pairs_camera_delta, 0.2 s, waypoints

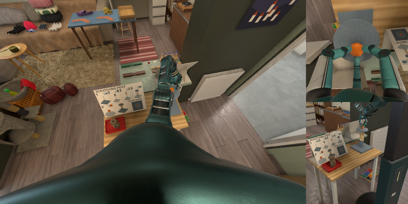R 152 -111 820, -1 49 87, -93 -33 18, 30, tips 0 -24 152, 21 12 153, -19 11 152. Base. Camera 971, 0 -50 -87

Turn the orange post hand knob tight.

position x=+1 y=+0 z=-2 rotation rx=-0.7 ry=+1.6 rz=+1.9 thumb thumb_x=+0 thumb_y=+0 thumb_z=+0 index index_x=+0 index_y=-1 index_z=+0 middle middle_x=-2 middle_y=+1 middle_z=+1
